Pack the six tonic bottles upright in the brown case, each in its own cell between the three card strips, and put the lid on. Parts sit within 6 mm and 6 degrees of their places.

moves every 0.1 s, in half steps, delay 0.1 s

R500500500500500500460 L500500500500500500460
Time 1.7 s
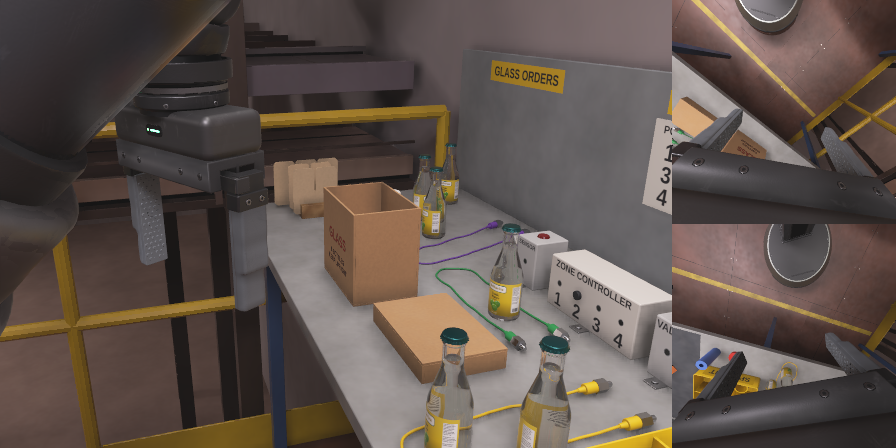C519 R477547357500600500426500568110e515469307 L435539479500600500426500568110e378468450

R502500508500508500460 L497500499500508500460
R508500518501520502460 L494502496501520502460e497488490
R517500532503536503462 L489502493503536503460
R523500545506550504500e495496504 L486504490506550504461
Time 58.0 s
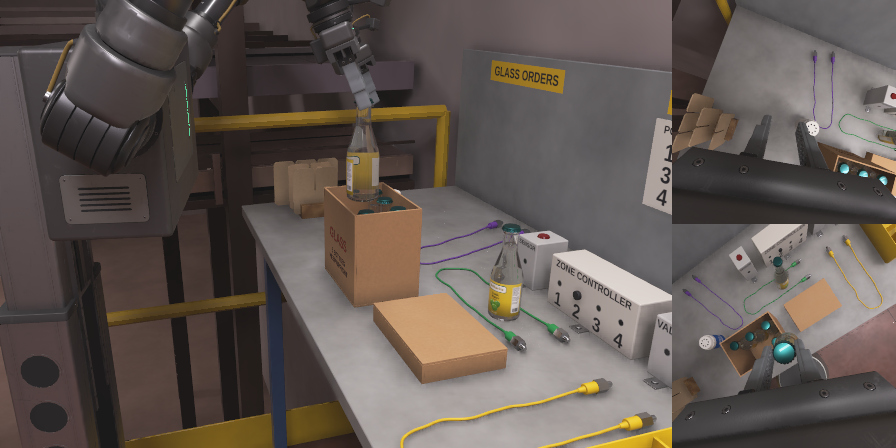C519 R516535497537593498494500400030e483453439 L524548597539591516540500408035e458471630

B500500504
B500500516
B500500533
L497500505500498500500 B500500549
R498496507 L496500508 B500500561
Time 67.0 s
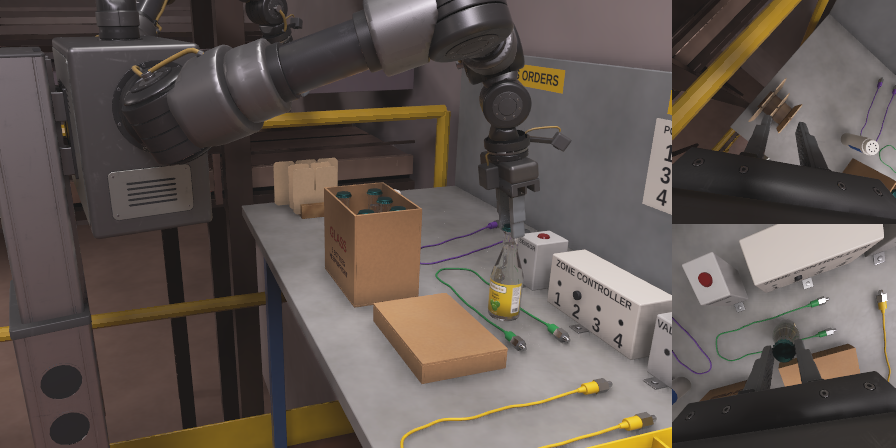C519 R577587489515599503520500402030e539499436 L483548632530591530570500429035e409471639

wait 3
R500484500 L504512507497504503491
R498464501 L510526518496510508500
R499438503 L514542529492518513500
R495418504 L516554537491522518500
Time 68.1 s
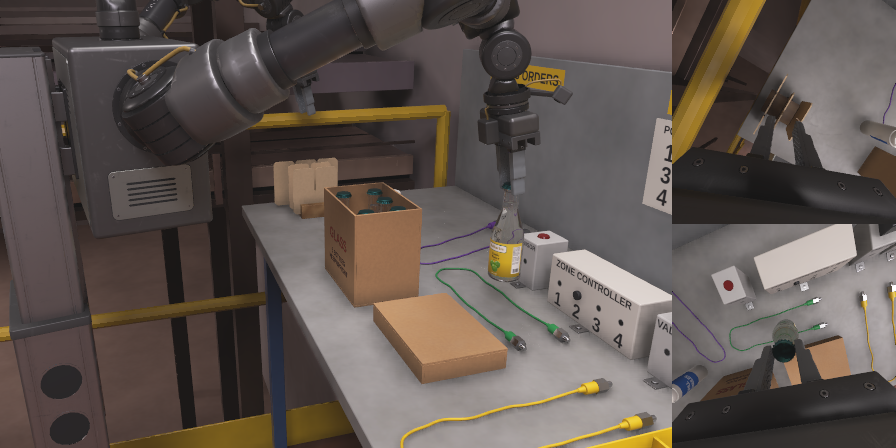C519 R575566490515599503520500402030e534487436 L488563642519597515554503416026e417482645

R453402524e451426518 L517584539487532523500
R440412530e449430519 L512576530490528520500e559550502
R428426536500502500500e452438520 L506560517492520513500e544548505
R419440541e450440520 L502546508494514508500e529538505
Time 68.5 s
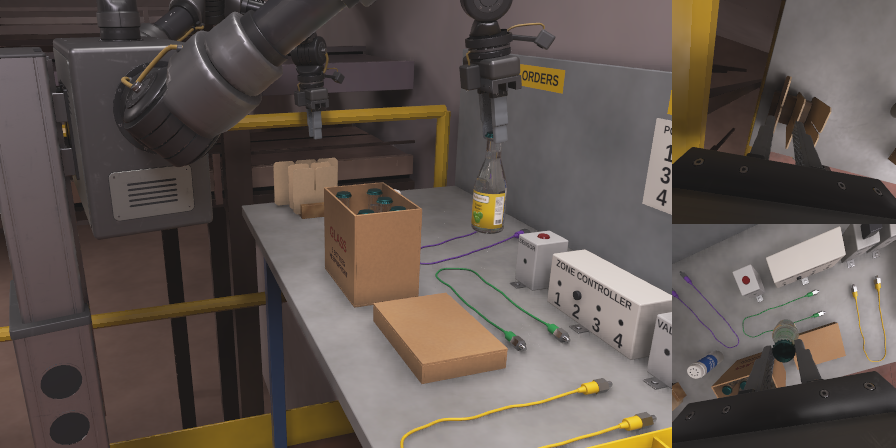C519 R566547495515599503518500402030e524472440 L492580650504600503534501406026e429493647

R408458547500502500500e456450521 L499530503497508505500
R402472549499504498500e465464522 L498516501
R400484549e475476525
R403492550500502500500e480480530
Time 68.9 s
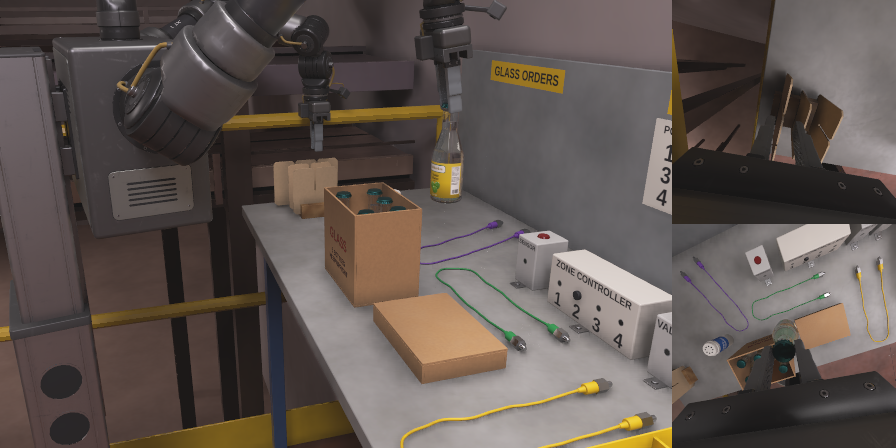C519 R549538504516599502516500401030e516462444 L492587651500600500528500404026e433498647

R401496551501502502500e482480535
R403498550e481482540
R407498549500502500500e480484542
R414502545500502500500e480486542
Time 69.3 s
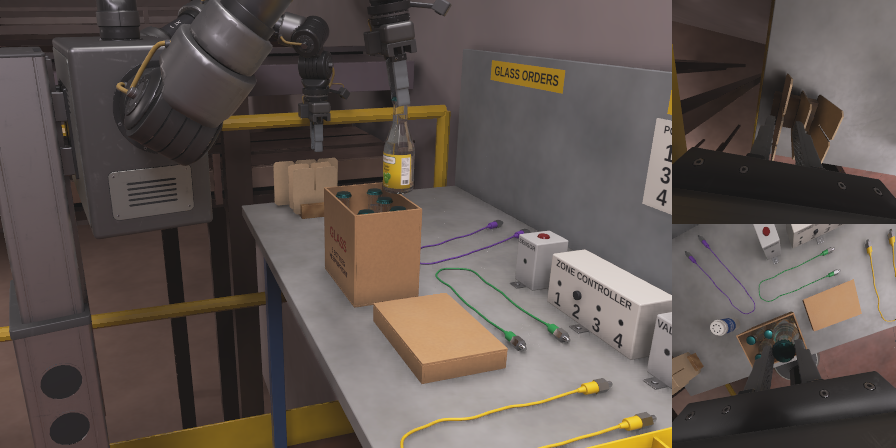C519 R529537514516599502514500401030e512458450 L492587651500600500528500404026e433498647

R431506535e485492537
R451510524e492496528
R475510512e499500517
R491508505e502502508
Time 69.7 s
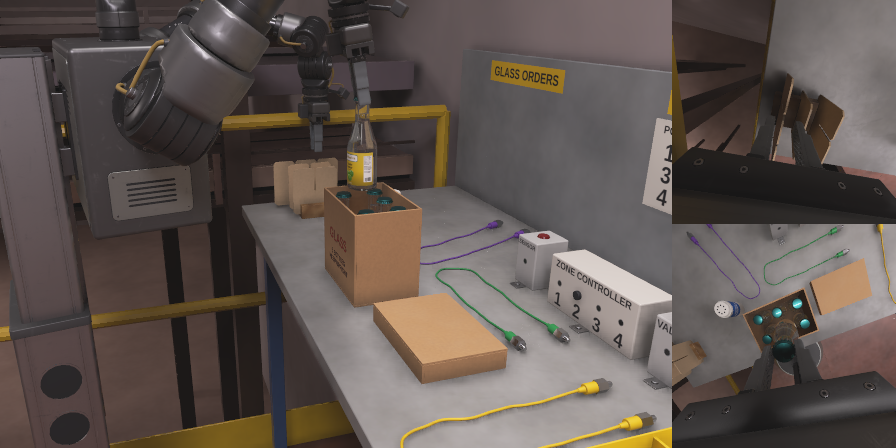C519 R515538522516599502513500401030e509456458 L492587651500600500528500404026e433498647

R500504500e503502501
hold
hold
hold
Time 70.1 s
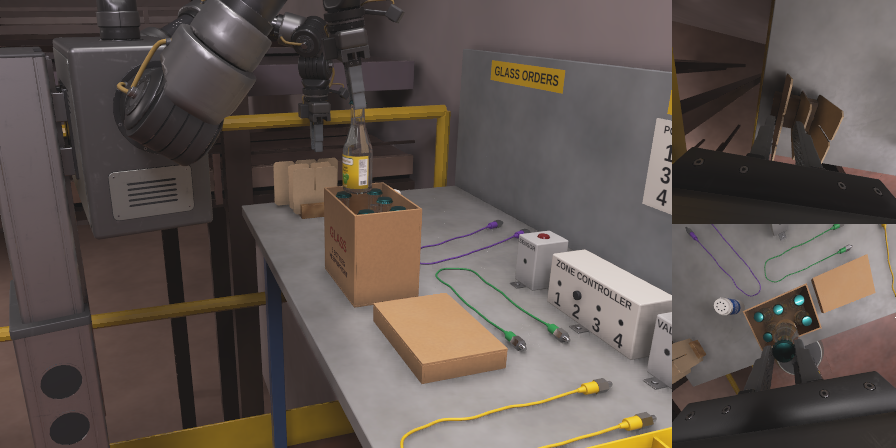C519 R514539522516599502513500401030e509457459 L492587651500600500528500404026e433498647

hold
R500516500500502500500 L500514500503498501494
R498536501 L500530500504498501500
R497562499 L500544500504500501500
R497580499 L501546502503500501500
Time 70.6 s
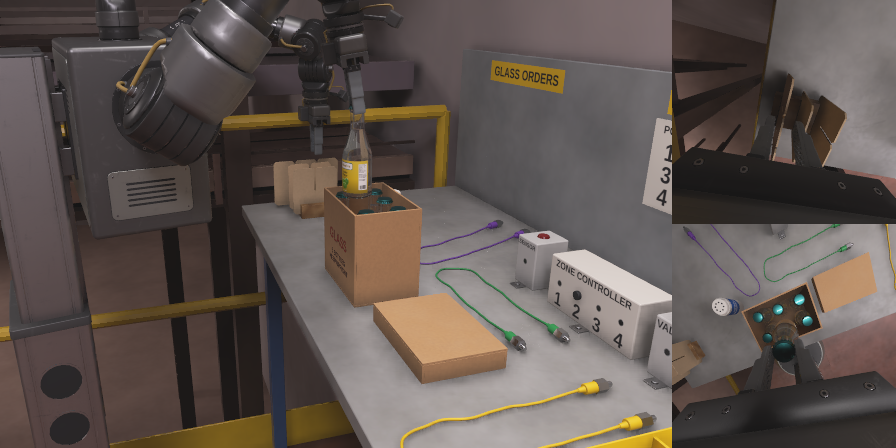C519 R514543522516599502512500401030e511458460 L492590651499600502529502404025e434500647

R495598497501500502500e541546531 L499536503
R495608497e542552539 L498522501502500499480
R495608497e542556545 Le497512505
R495602497e539560548 L499502498
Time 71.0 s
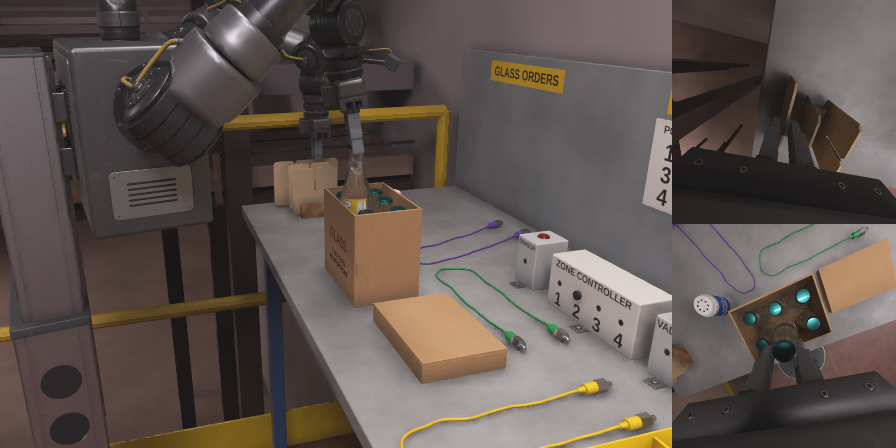C519 R514559522515599502512501401030e519467466 L492597652499600503529503404013e435504648

R496586499e533556542
R497572499e524548534
R497550499
R497532499
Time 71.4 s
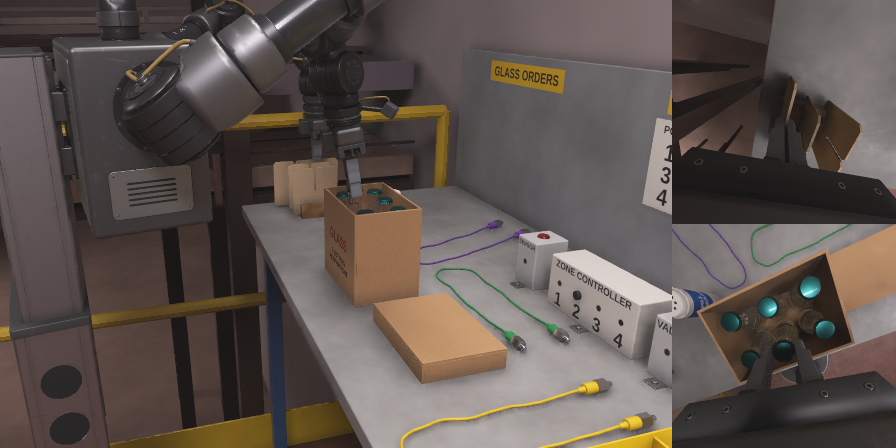C519 R513581522515599502512500401030e526479475 L492597651499600503529503404002e435505649

R498516501
R500508500
R500502500
R500502500500500500510
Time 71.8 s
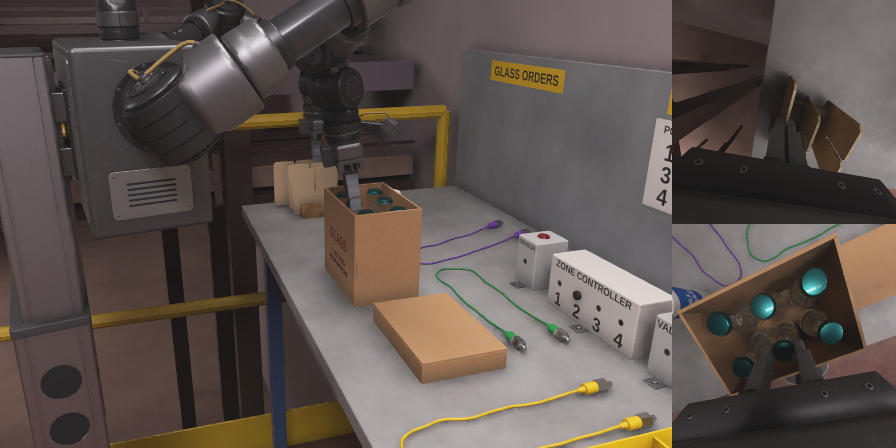C519 R513586522515599502512500401030e528482477 L492597651499600503529503404002e435505649

R500502500500500500505
hold
hold
hold
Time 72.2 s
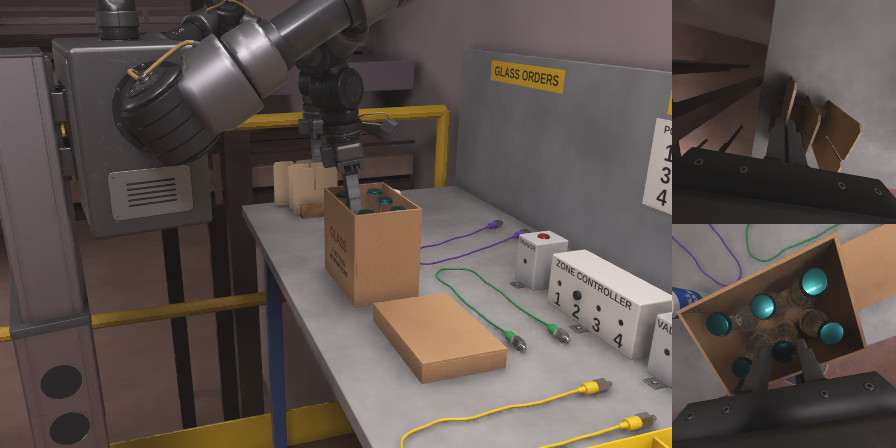C519 R513586522515599502512500401035e528482477 L492597651499600503529503404002e435505649

hold
R499482498 L500484500
R501462497 L500464500
R504438494501500496500 L500434500
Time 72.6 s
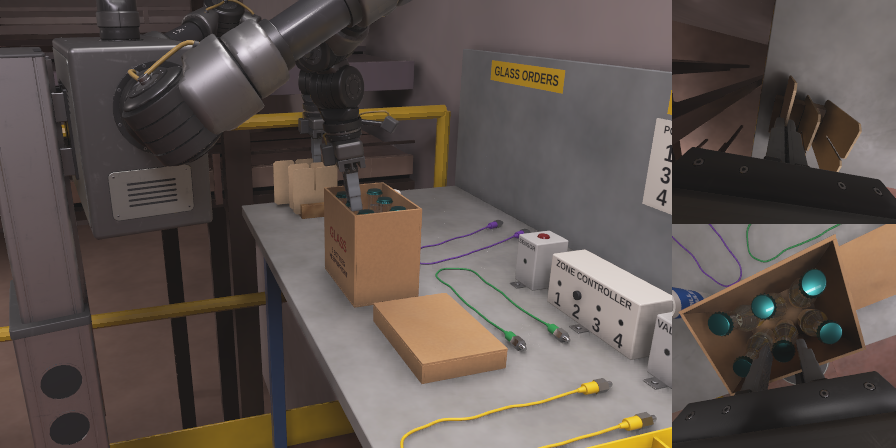C519 R513584522515599502512500401035e528482477 L492596652499600503529503404002e435504649

R513424487500500494500 L497414499
R532418469501500491500 L499398498
R552424452503500489500e479452414 L501392496e493436473
R566434437502500487500 L505390482e498422461
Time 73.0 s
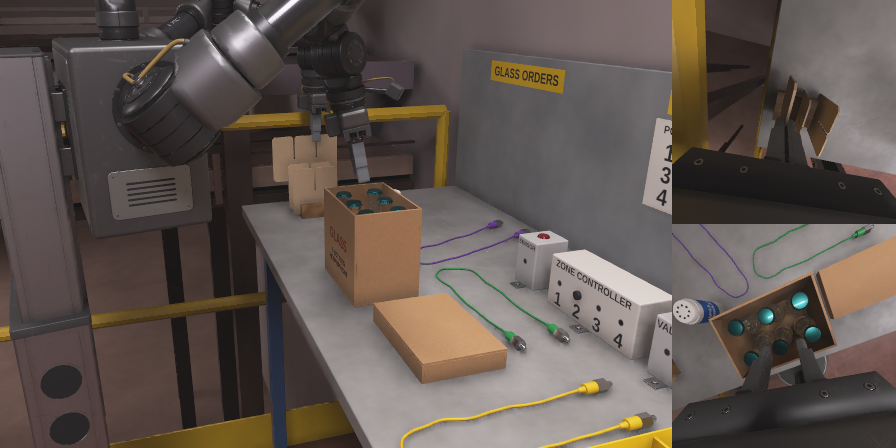C519 R517569518520598503512500401035e524473468 L492578652500600503529503404002e433496647

R574442430502500487500 L510392465501496502500e502424455
R576450425502500487500 L513412437500484500500e508434453
R578454424501498485500 L518438414500472500500e514446453
R579458426499498485500 L522466398498464501500e521458455
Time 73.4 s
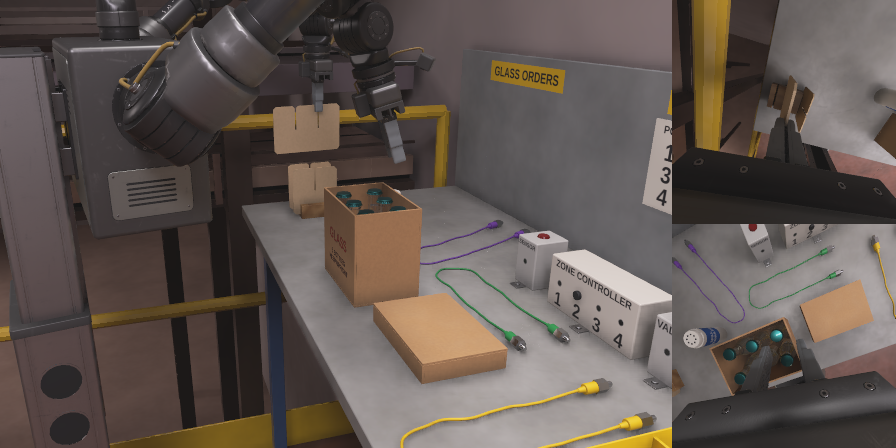C519 R532558504529596505513501401035e521467447 L494559643500600503535503407002e432482638

R580460428499500485500 L524482393498462501500e526468458
R576464431500500487500 L527490388497462499500e530480463
R569468435502500487500 L525492389497460499500e533490466
R557476444501500489500 L524494387497460499500e537486459
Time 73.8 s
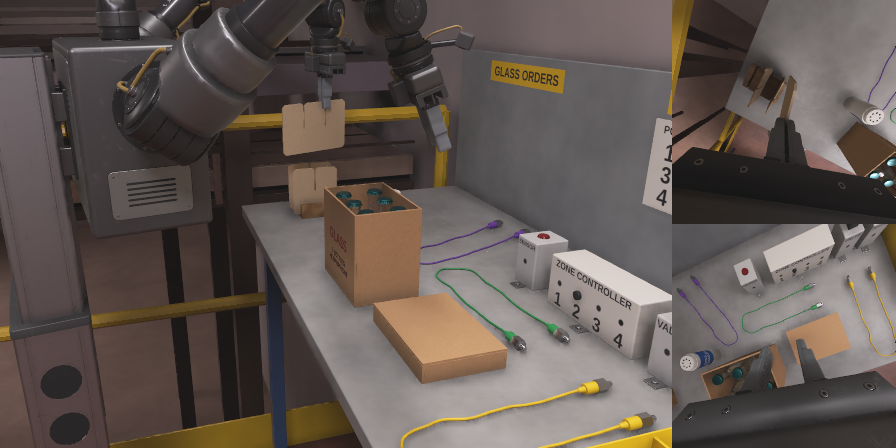C519 R548550489537593505514500401035e519469429 L499555621499600503558503419002e437474630

R543484457499500492500 L524494387499460498500e538480450
R525494475500500494500 L525492389499460498500e540484447
R513500489 L524492387497460499500
L525492389497460499500
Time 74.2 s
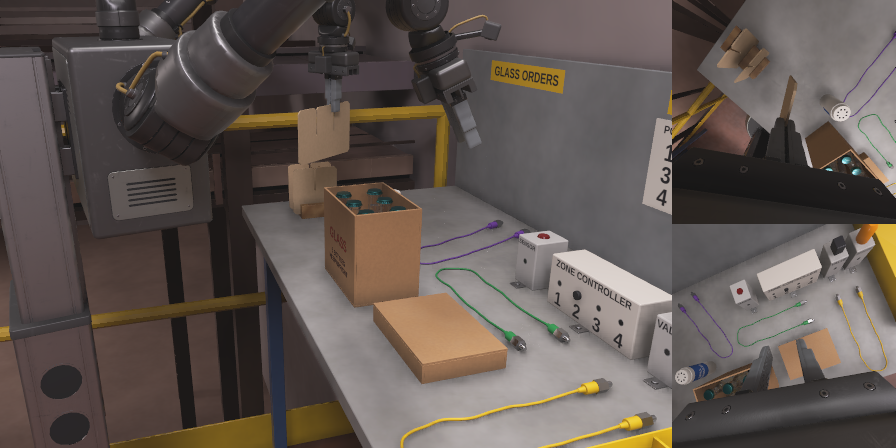C519 R555547482542591506514500401035e518471419 L504553598499600502579502438002e445471620

L525492389498460501500e544492435
L525492389498460501500e539486426
L524492387499462498500e539490424
R499500498 L524492387499460498500e541500426
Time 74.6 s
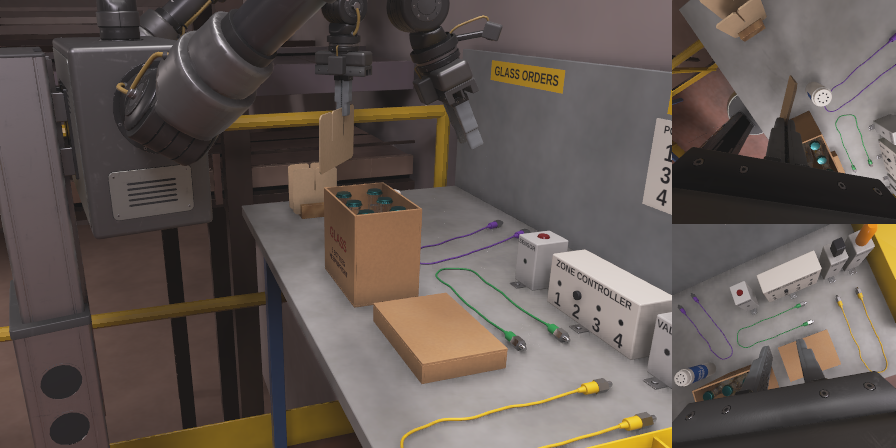C519 R556547482542590506514500401035e518472419 L509552575499600501593502462002e454470607

L525492389499460498500
L525492389497460499500
L525494389497462499500e532502412
L524496393497464499500e524498406
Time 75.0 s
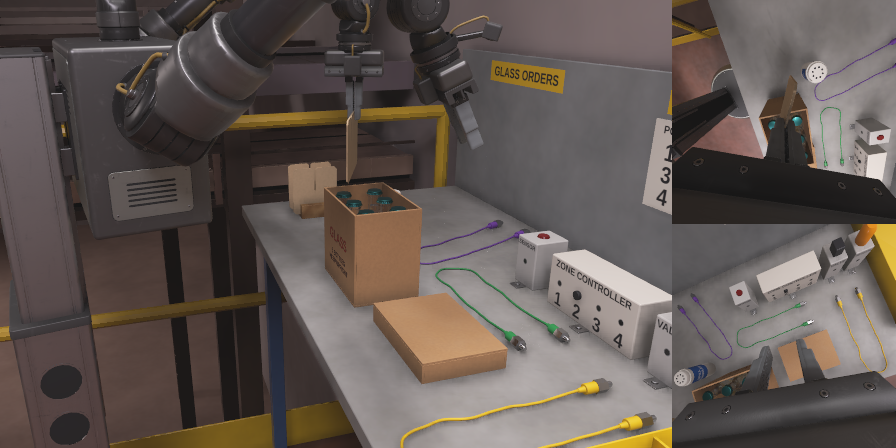C519 R556548482542590506514500401035e518472419 L514550552500600501599500489002e462470592

L522498400499466498500
L516504419499472498500
L513510443500478500500
L508512472500488500500
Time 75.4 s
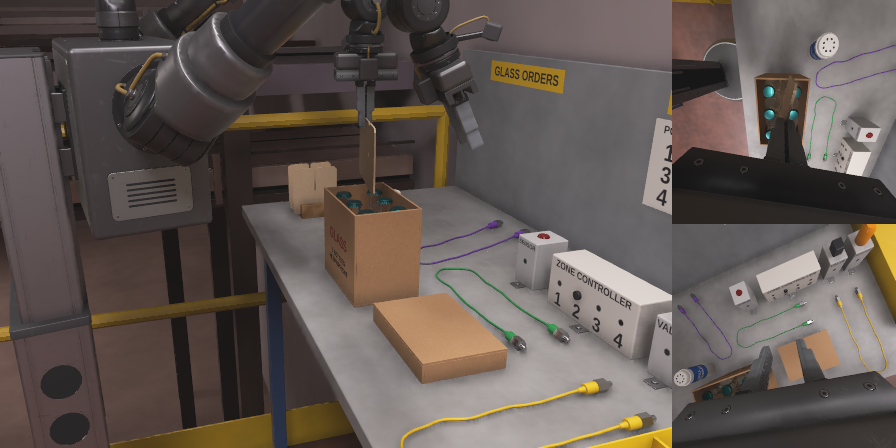C519 R556548481542590506514500401035e518472419 L518550534500600501599500511002e467472574

L501512491
hold
hold
hold
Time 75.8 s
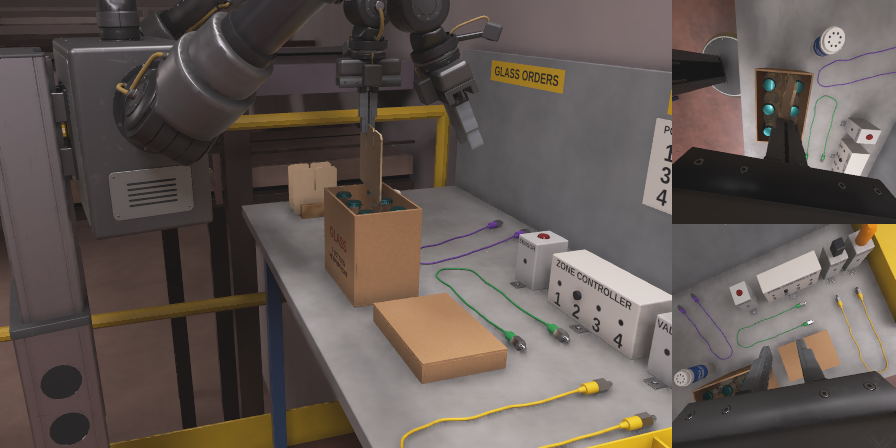C519 R556548482542590506514500401035e518472419 L519552531500600501599500515002e469474571

hold
hold
L501500502
hold
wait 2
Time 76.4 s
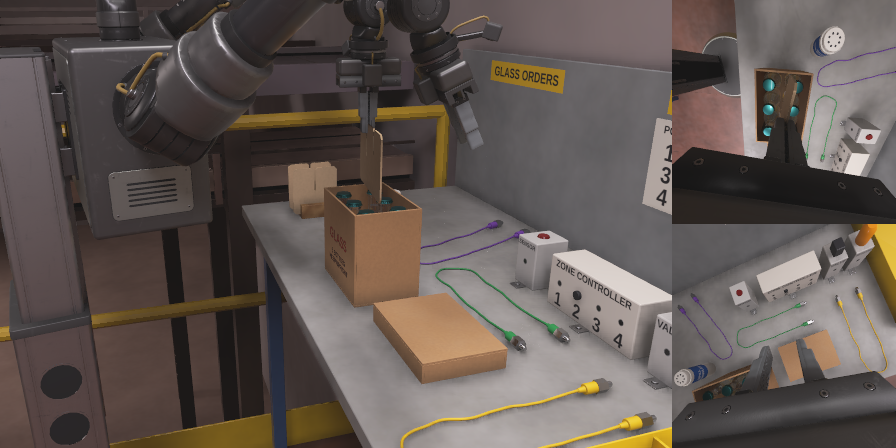C519 R556547482542590506514500401035e518472419 L519552532500600501599500514002e469474571

L500512500499498498500
L501526502
L499534503497496499500
L499538503498492501500
